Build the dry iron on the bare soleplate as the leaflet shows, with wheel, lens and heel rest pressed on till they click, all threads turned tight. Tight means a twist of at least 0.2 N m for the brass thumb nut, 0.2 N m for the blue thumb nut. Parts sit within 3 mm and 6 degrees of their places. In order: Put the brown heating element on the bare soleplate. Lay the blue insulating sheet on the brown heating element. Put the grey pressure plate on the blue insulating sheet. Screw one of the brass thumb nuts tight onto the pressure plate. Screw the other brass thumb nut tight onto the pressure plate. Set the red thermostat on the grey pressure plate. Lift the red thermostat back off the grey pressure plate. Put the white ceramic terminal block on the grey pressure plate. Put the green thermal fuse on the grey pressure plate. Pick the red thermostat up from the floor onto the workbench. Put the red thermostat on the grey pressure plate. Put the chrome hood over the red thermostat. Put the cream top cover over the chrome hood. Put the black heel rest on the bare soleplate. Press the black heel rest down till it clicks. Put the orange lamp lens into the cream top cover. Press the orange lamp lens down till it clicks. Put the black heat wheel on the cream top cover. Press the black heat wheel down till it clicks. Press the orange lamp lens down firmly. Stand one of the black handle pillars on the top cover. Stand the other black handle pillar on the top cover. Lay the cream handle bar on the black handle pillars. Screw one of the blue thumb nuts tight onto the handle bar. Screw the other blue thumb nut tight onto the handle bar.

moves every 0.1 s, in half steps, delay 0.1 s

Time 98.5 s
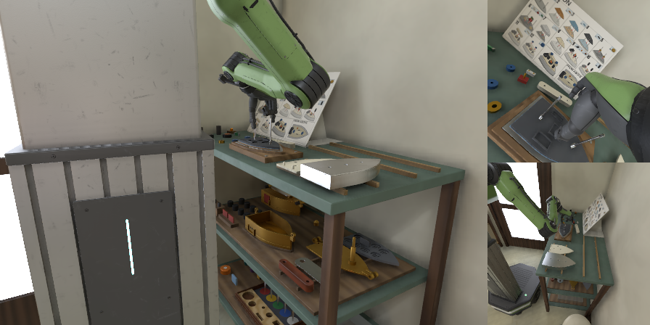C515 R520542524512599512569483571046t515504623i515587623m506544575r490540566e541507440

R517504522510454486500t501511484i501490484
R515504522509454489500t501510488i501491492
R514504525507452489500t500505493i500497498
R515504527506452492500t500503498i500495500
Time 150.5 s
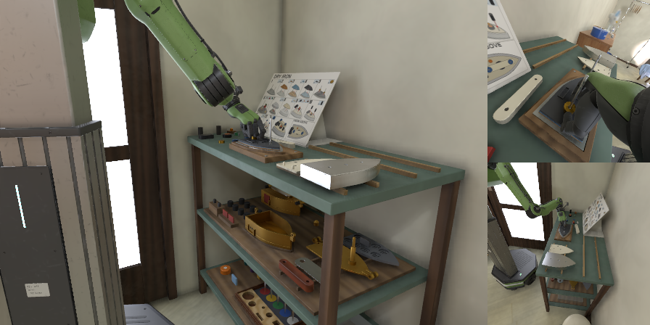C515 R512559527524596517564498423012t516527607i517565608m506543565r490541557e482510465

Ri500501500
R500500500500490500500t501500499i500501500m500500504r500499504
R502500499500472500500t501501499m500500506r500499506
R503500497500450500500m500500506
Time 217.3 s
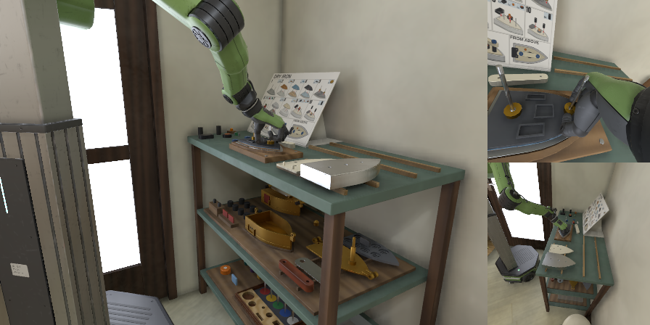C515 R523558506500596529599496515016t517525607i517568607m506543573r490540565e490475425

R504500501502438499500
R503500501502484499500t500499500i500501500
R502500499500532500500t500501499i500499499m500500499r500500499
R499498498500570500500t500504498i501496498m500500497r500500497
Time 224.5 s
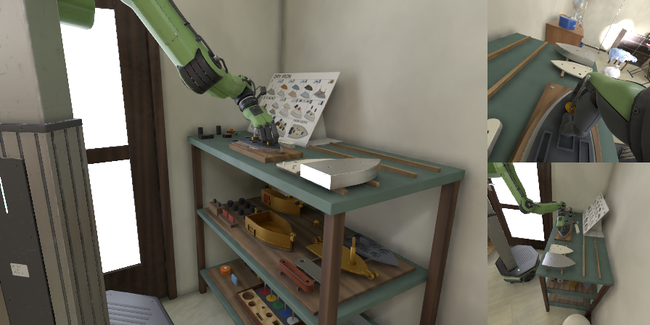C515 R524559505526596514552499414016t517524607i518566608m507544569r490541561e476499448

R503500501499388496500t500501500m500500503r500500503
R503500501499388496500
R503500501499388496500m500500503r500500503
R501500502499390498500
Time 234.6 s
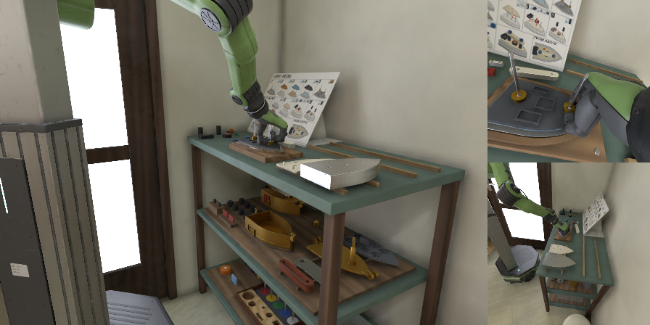C515 R523559506498595530598496517009t514529606i518563608m507544569r490541561e490474425

R497500499500576500500t506518491i504483490m500500497r500501497
R497500499499560503500t506520489i504481488m500500497
R499500498501538502500t508522488i505479486m500500497r500501497
R499500498500518500500t508522487m500500497
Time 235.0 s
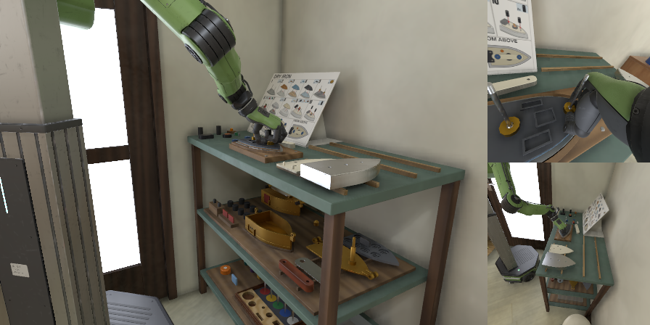C515 R523559505510595528596497473009t512530606i518564608m507544566r490542558e483487430

Rm500501498r500501498
Rt509522487m500501498
hold
Rt505512495i502488494
Rt500499500i500499500m500499501r500499501
Rt500498500i500501500
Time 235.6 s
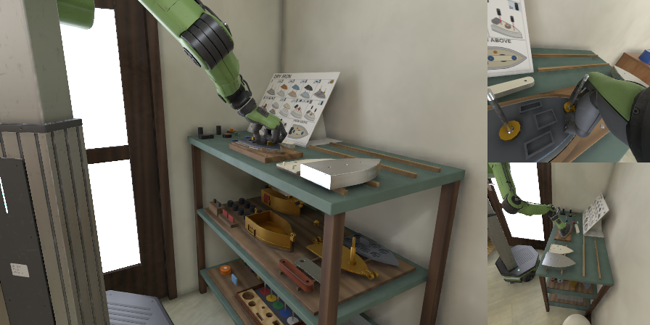C515 R523559505511596528596497472009t512530607i518564608m507545563r490542556e483487430

Rt499497500i499503500
Rt499496500i499505500
hold
R499500503500500500500t501498500m500500502r500500501
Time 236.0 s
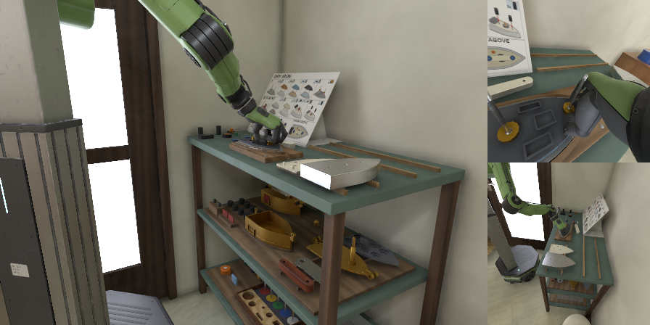C515 R523559505511596527596497471014t512526607i517567609m507544564r490542557e482487431

Rt502500500m500500503r500500502
R500500500
Rt502500500m500500503r500499503
Rt502500500i500500499m500500505r500499504
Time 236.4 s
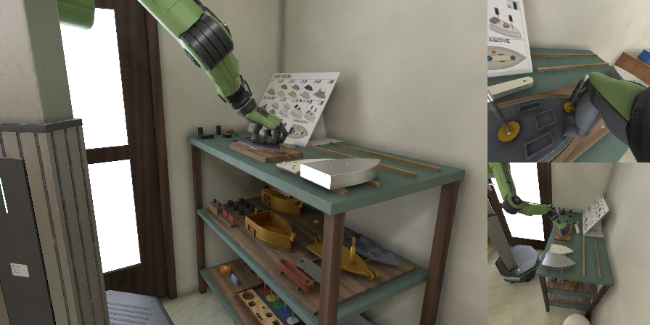C515 R523559505511596527596497471016t513525607i517569609m507544567r490541559e482487431

Rt503500500m500500506r500499505
Rr500500504
R500500500500490500500m500500503r500500503
R501500502499474498500t501500500
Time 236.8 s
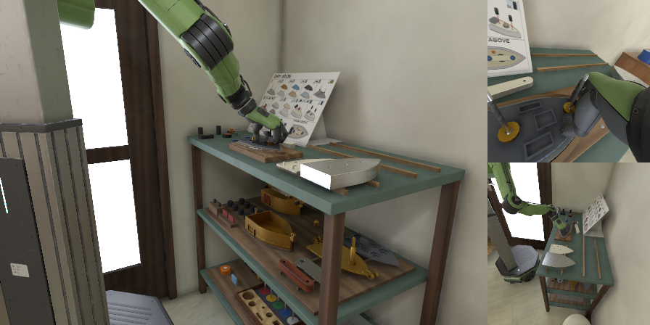C515 R523559505511596527596497472016t516525607i517569608m507544573r490540564e483487430

R503500501499454498500
R503500501499432498500
R503500501500420500500
R501500502501416502500
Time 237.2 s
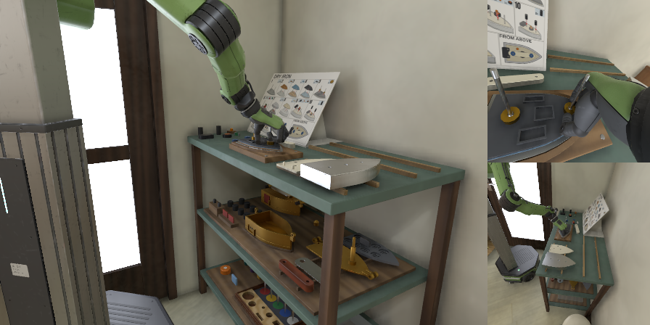C515 R524559506501596529599496511016t517525607i517569608m507543574r490540565e490474425

R501500502501424502500
R501500502502442499500
R501498502502464499500
R500498500502484499500
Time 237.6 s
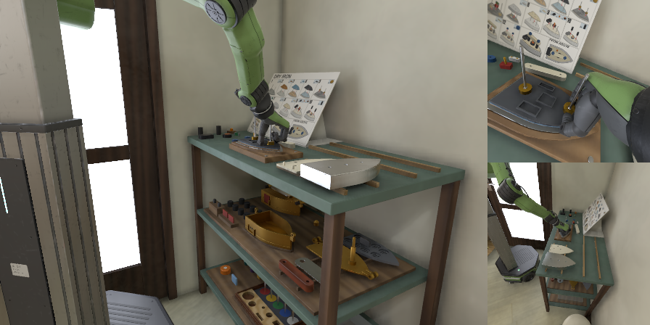C515 R523559506487596527584496554016t517525607i517569608m507543574r490540565e495466426

hold
R498500501500500500500
hold
R500500500t500505500i500495500
hold
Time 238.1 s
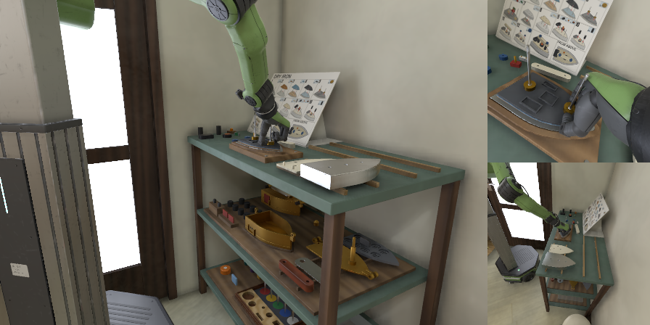C515 R523559506486596526580495560016t517525607i517569608m507543574r490540565e496465426

Ri501495500
Rt500498500i500499500
R500500500500510500500t501505497i501494497m500500499r500500499
R500500500499526503500t502515493i503486492m500500497r500500497
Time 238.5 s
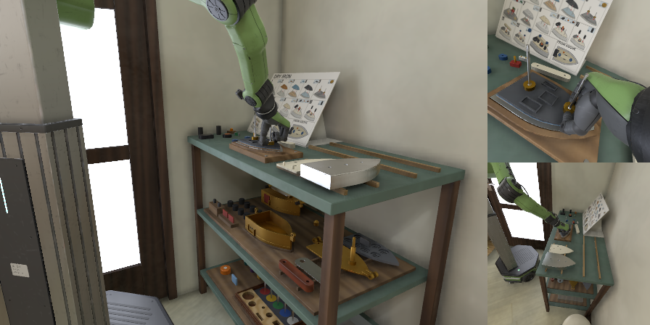C515 R523559506486596526580495560011t517527607i518564608m507543574r490540565e495465426

R497500499499548503500t503524488i505479487
R497498499500568500500t503524488i504480487m500500497r500500497
R499500498499580498500t505525486i504477485m500500497r500500497
R501502496499586498500t509525486m500500497
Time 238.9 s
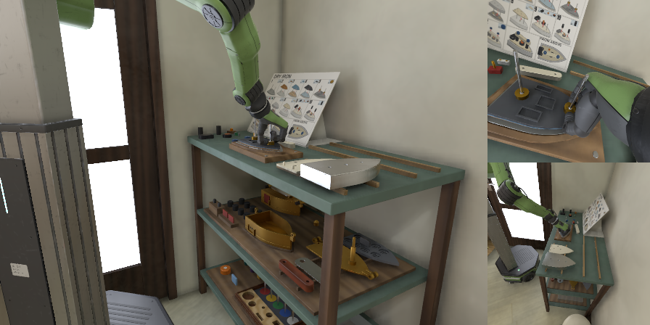C515 R523559506496595529597496525009t511529606i518564609m507543570r490540562e490474425

R501502496500578500500t511524487i504476483m500500497r500501497
R500502494501562502500t513524487i504476482m500500497r500501497
R499502492499540503500
R499502492498520501500t514522488i503477483m500500497r500501498
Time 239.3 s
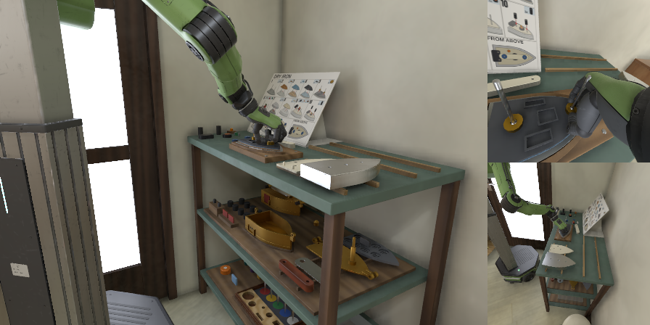C515 R523558507510595528597497476008t508531606i519564609m507544566r490541558e483487431

hold
Rt514521489i503478485m500501498r500501498
Rt514520489i503479485r500501499
R501502489t506511495i501488493
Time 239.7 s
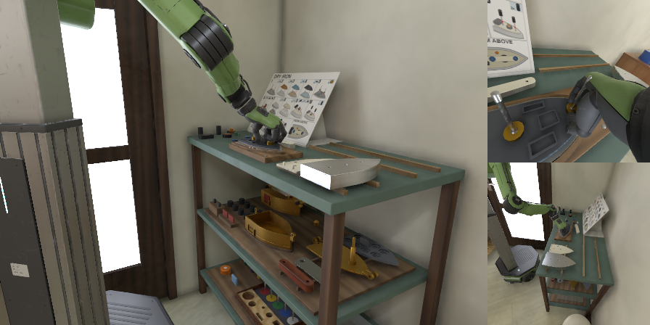C515 R523558507511596527596497472008t513530606i519563609m507544564r490542556e482488431

Rt495500499i501500500m500499501r500499501
Rt495499499i501502500r500499501
Rt494497500i500504500
Rt496496500i499504500
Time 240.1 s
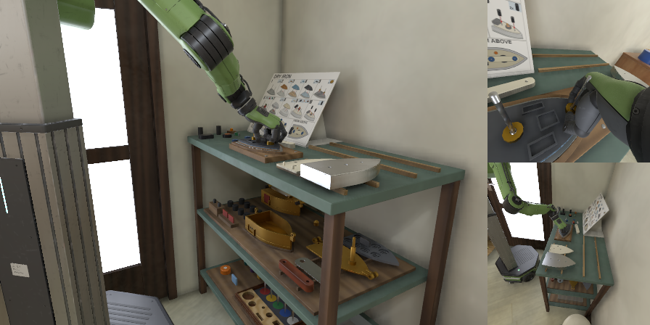C515 R523558506511596527596497471010t512529606i520564609m507544564r490542557e482488431

Rt498496500i500504500
Rt501498500i500504500m500500501r500500502
R499500503i500503500
R499500503m500500501r500500501
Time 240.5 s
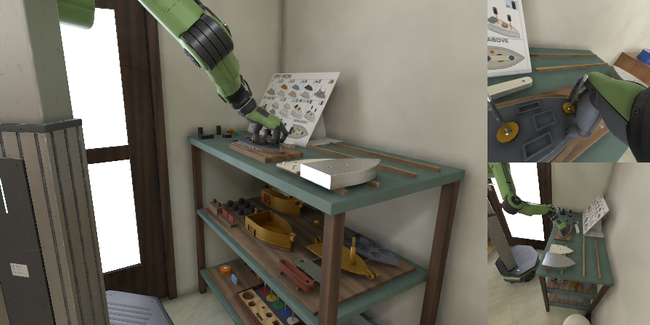C515 R523559505511596527596497471016t509525606i520569609m507543565r490542557e482487431

hold
hold
R501498497t502498500i499500499m500500503r500499502
R501494497t505498500i498499499m500500505r500499505
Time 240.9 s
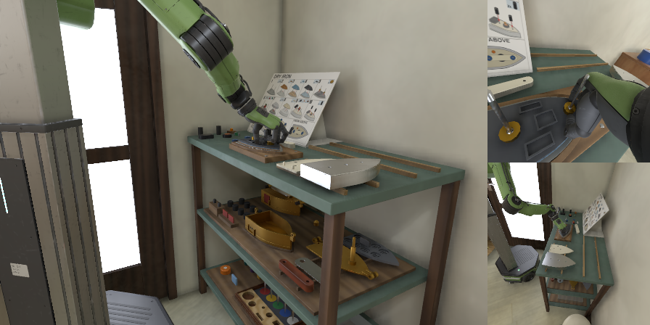C515 R523559505511596527596497471017t510525606i519571609m507543566r490542559e482487431

R500488500501500497500t506499500i498499499m500500506r500499505
R501482502501500497500m500500505r500499505
R500476500501500496500
R500470500501500496500m500500502
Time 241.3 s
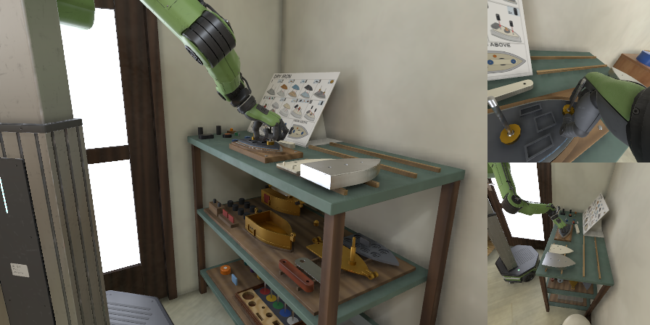C515 R523555505513595528596495471018t516524606i517570608m507543573r490540565e484485430

R498466501500500494500r500500501
R500464500500500494500t501500500
R500460500500500494500
R500456500501500491500
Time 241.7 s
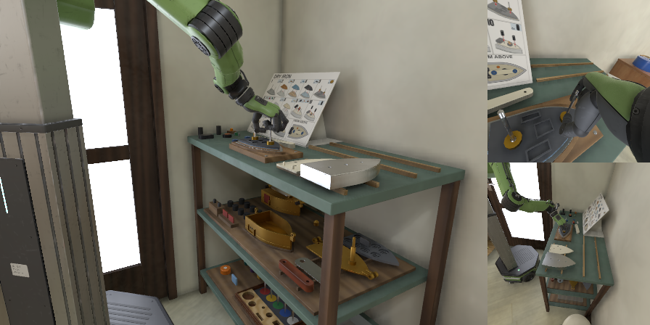C515 R524547505518594528595491471017t517524606i517570608m507543574r490540566e488480429

R498454501501500491500
R498454501501500491500
R500454500501500489500
R500454500501502489500
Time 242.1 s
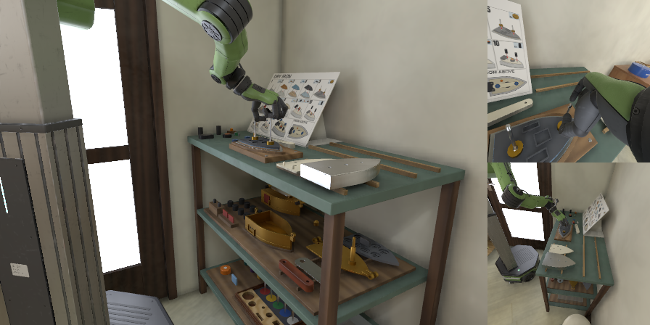C515 R524537505525592529594484471017t517524606i517570608m507543574r490540566e494471429

R498454501499502490500
R498458501499502490500
R500474500
R500490500
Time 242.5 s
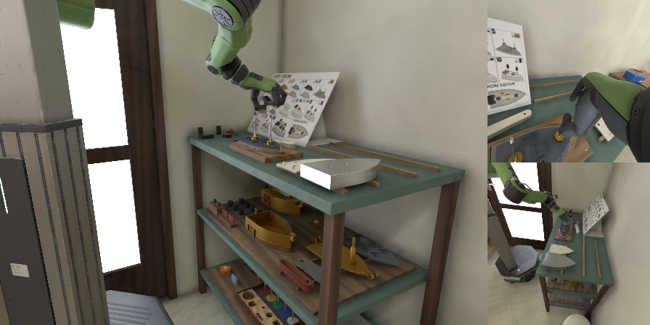C515 R524529505531591528593478470017t517524606i517570608m507543574r490540566e497466431

R500498500500500500500
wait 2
Rt500498504i499503505
Rt501489513i498514514
Rt501476518i498527516
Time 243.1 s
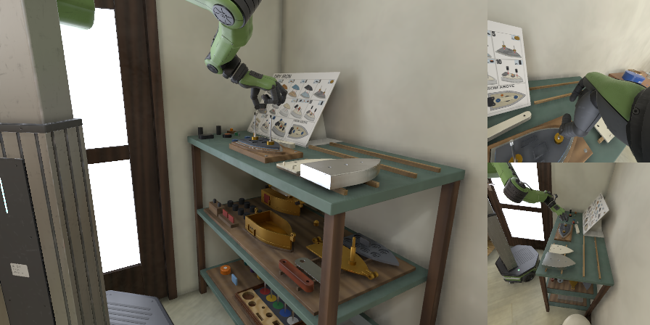C515 R524529505531591528593478469020t517523609i516572612m507543574r490540566e498466431

Rt498470513i499530509
Rt499475504
Rt498487499i501508499
Rt499494498
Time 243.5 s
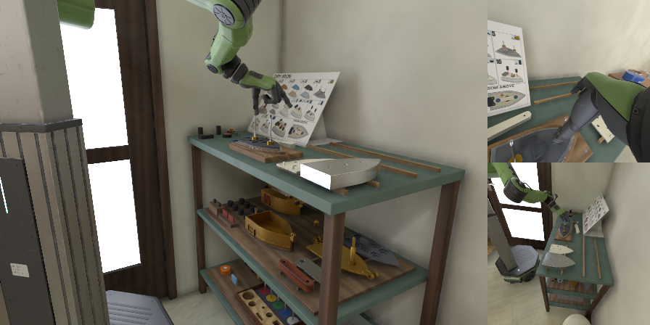C515 R524529505531591528593478470070t516489624i515605624m507543574r490540566e498466431

hold
R499496504497498499500t499505501i500496501
R495476523488486495500t499514502i499488501
R489456543477474493500t500515502i500488501
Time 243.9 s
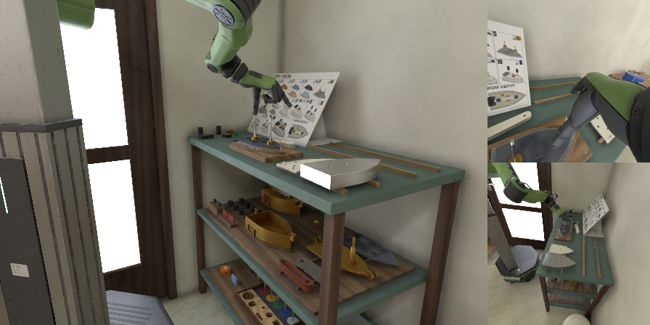C515 R523527507531591526593476474063t515493624i515598626m507543574r490540566e498466432

R488458554473470494500i500492499
R490472556474472498500t500505500i500492499
R492486555475472502500i500489499
R493496557476474503500t500501498i500487500
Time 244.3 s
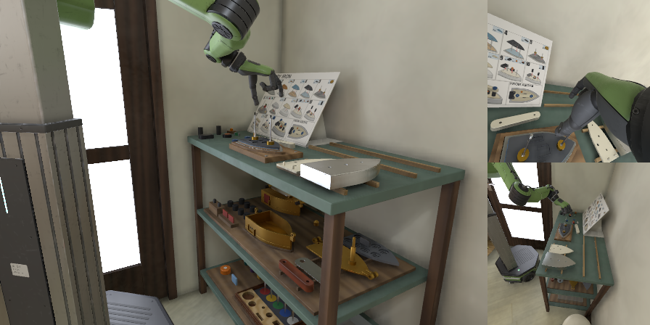C515 R521521518528595514596471500045t515504625i515585625m507543574r490540566e495475438

R494506561477474505500t500507499i500487500
R495514563477472507500t500510500i500488501
R493522565475468508500t500511500i500496500
R492528568475466508500t500511500i500496500
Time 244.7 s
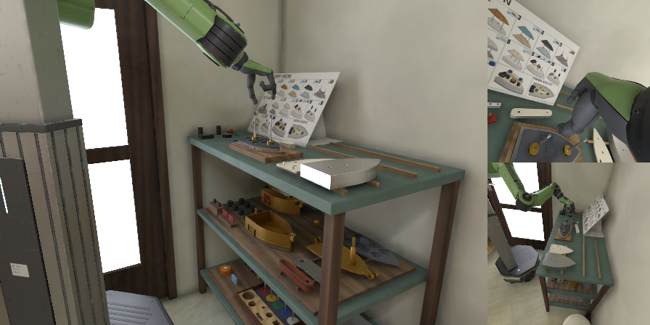C515 R520523531521598502595479524029t515513625i515571626m507543574r490540566e488489449

R489538573478462509500t500510500
R488548575480460509500t500503499i500494499
R486556574481458506500t502521494i503476492m500500498r500500498
R485562572482456504500t500502500i500498500m500500501r501500500
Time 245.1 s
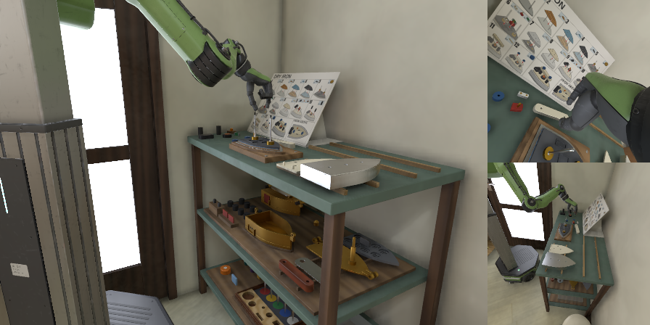C515 R517533547516598491584491553013t515524623i516562624m507543573r490540565e478499464

R481564567486456502500t501520495i502485495m500500499r500500499
R481562560489460499500t499493503i498514504m499500501r500500501
R484554549493466498500t499494502
R486540536495474497500
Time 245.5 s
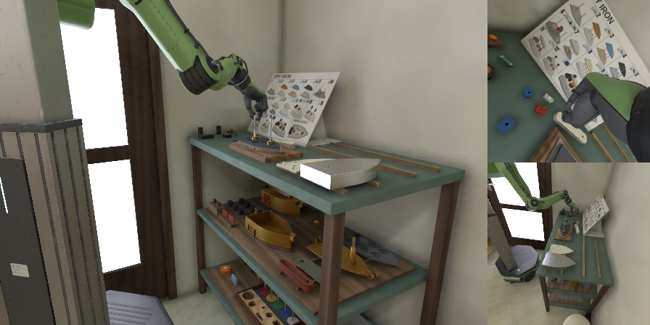C515 R513546560519597487565497576009t515529624i515564625m506543574r490540565e470503475

R491522518
hold
R498500501502500499500
hold
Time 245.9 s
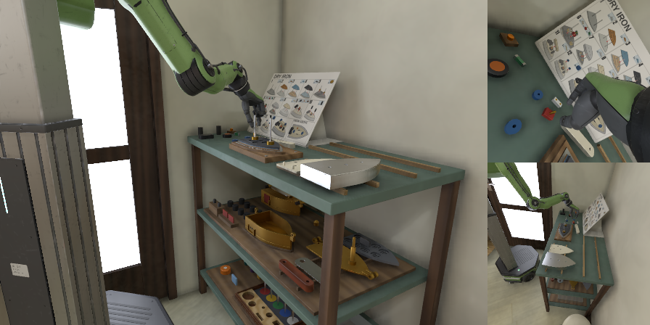C515 R512549562520597488561498579016t515525625i515568626m506543574r490540566e468504477

R498502501
R495512504501498502500
R494522506
R495524506501498502500
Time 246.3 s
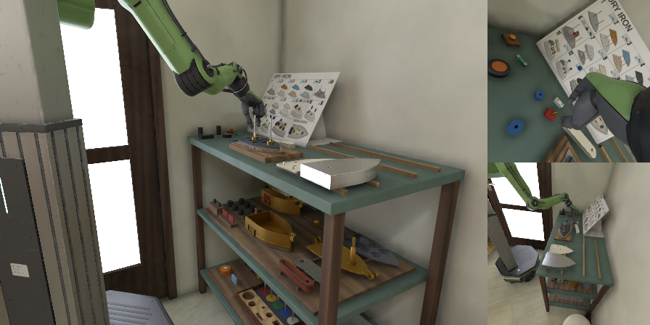C515 R512551563519597488560498580016t515524625i515568626m506543574r490540566e467504478

R499522503501498502500
R500530500
R500540500501498502500
R500542500501498502500
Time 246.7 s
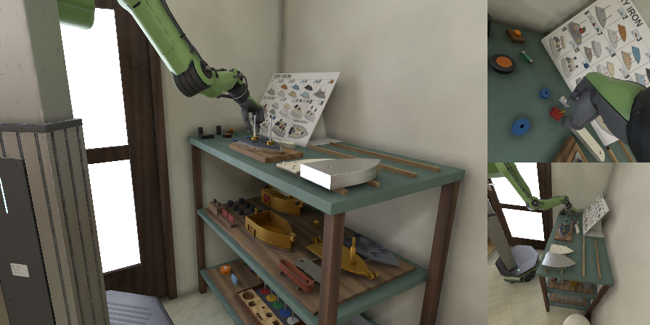C515 R511558563518598489559498581016t515524625i515568626m506543574r490540566e466505479

R500534500
R500520500501500502500
R500510500
hold
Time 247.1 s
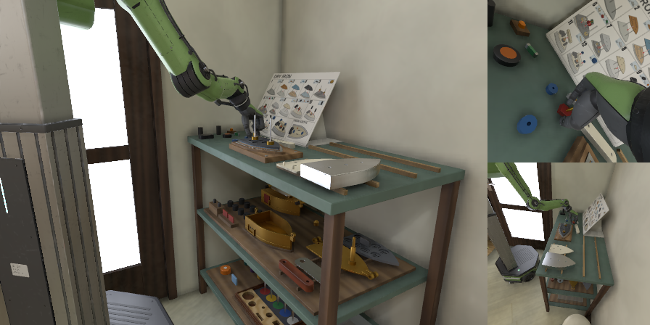C515 R511563563517598489559499581016t515524625i515568626m506543574r490540566e465505480

R499502498
Rt500506500i500495500
Ri500494500
Rt500506500i500494500
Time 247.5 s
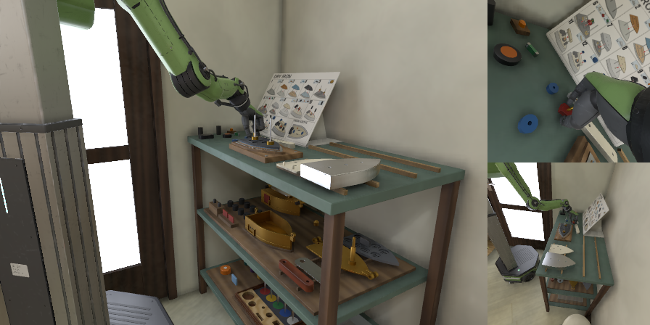C515 R511564563517598489559499581011t515529625i515565626m506543574r490540566e465505479

Rt500505500i500494500
Rt500505500
Rt501504499i501495499
Rt501508497i502491497m500500498r500501498
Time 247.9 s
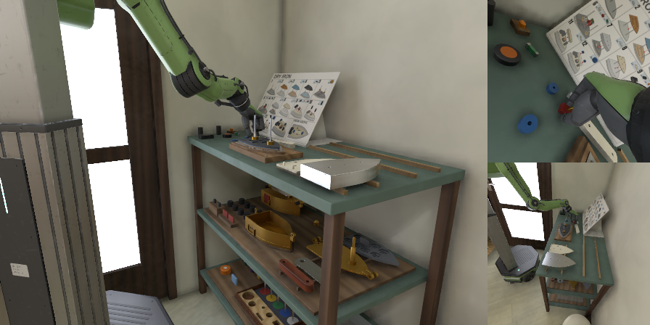C515 R511563563517598489559499581007t515531625i515563626m506543574r490540566e465505479

R500500500t501509497m501500497r500500497
Rt501512497i502489497r500500497
Ri501490497m500500497r500500497
Rt501511497m500500497r500500497
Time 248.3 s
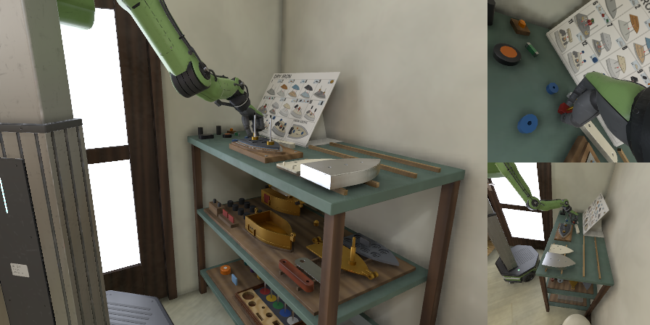C515 R511563563517598489559499581006t515531625i516562626m507543571r490540563e465505479

Ri501489497m500500497
Rm500500497r500501497
hold
R500498500m500500497r500501497
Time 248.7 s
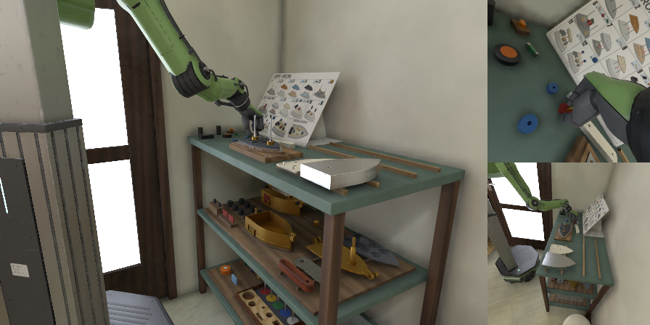C515 R511563563517598489559499581006t515531625i516562626m507543567r490541559e465505479

R500494500
R500482500
R498470501499500498500m500501498r500501499
R498460501499502498500
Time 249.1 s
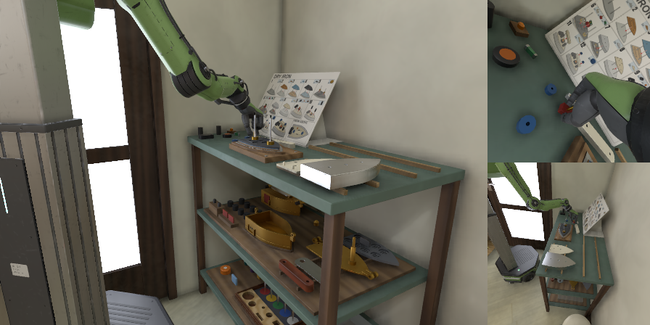C515 R511560563517598489559499581006t515531625i516562626m507544565r490542557e465505479

R500454500499502498500
R500456500499502498500
R500462500500504500500
R500478500
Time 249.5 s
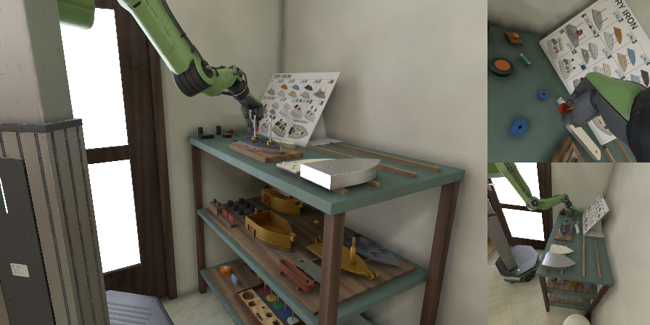C515 R511551563518598488561498579006t515531625i516562626m507544563r490543556e467504478

hold
R500500500500500500500
hold
B500500499
B500500490
B500500477
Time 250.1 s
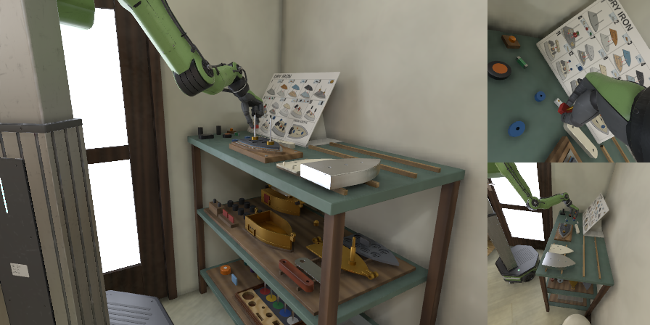C515 R512550562518598488562498579006t515531625i516562626m507544563r490543556e468504477

B500500468
B500500473
hold
hold
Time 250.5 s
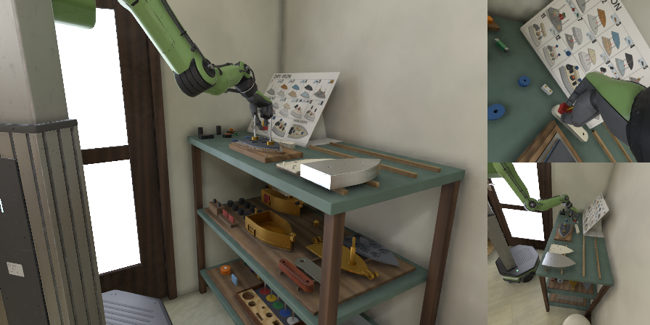C515 R520550552517598487567498574006t515531625i516562626m507544563r490543556e469504471

hold
hold
hold
hold
